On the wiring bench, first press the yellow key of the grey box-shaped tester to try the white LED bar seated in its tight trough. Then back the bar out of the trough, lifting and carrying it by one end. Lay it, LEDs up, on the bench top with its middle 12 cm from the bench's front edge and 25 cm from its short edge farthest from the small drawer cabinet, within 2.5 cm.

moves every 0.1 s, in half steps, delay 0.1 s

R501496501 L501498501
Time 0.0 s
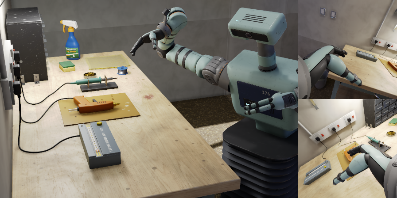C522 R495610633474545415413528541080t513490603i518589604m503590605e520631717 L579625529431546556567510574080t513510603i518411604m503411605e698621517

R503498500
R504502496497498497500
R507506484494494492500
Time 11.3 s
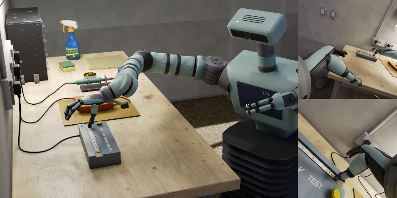C522 R440652562452586481420449469071t513497605i518580605m504581605e493626653 L579625528431546556566510574080t513510603i518411604m503411605e698622517

R512496470
R512498470
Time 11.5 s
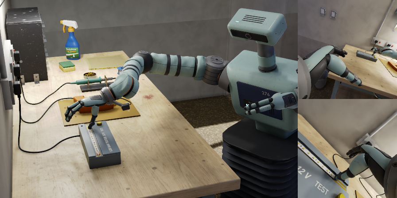C522 R441652559452586481420449469070t513498605i518580605m504581605e493627650 L579625528431546556566509574080t513510603i518411604m503411605e698622517

R511498471
R512498470
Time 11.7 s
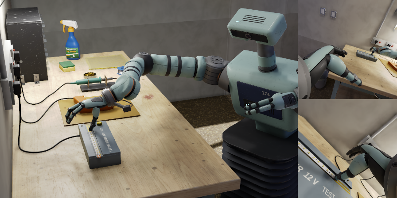C522 R442652555452586481420449469070t513498605i518580605m504581605e494627646 L579625528431546556566510574080t513510603i518411604m503411605e698622517

R512496470
R511496474
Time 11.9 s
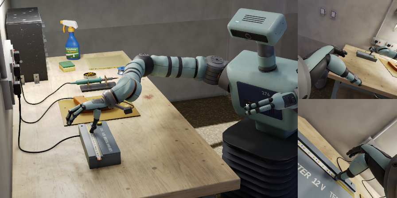C522 R443652552452586481420449469070t513498604i518580605m504581605e494628643 L579625528431546556566510574080t513510603i518411604m503411605e698622517

R509496481
R507492487
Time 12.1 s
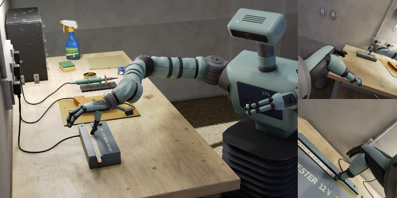C522 R444652549452586481420449469070t513498605i518580605m504581605e495628640 L579625528431546556566509574080t513510603i518411604m503411605e698622517

R503486494
R503486500
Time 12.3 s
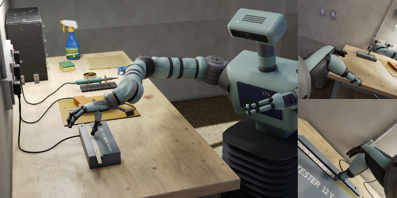C522 R445651547452586481420449469070t513498605i518580605m504581605e495628638 L579625528431546556566509574080t513510603i518411604m503411605e698622517

hold
hold
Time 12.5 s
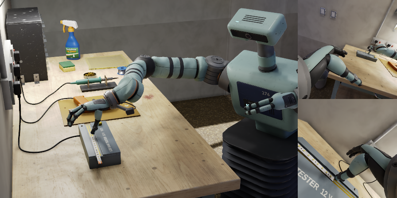C522 R445650547452586481420449469070t513498605i518580605m504581605e495628638 L579625528431546556566510574080t513510603i518411604m503411605e698622517

hold
R507490487t500506500i500494500m500495500e507492479
R516482469t500511500i500489500m500489500
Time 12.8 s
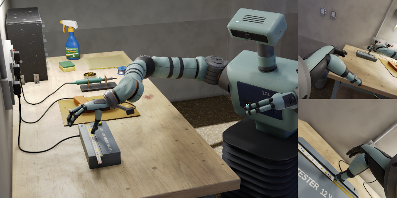C522 R445650547452586481420449469070t513498605i518580605m504581605e495628638 L579625528431546556566510574080t513510603i518411604m503411605e698622517

R536478448500504500500t500512500i500488500m500488500
R552480431499506501500t500511500i500488500m500488500
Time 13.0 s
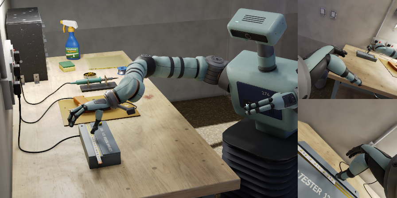C522 R446649544452586481420449469060t513503605i518575605m504576605e497626634 L579625528431546556566510574080t513510603i518411604m503411605e698622517

R565488426500506503500t500511500i500493500m500489500
R572496428500508503500t500503500i500495500m500495500
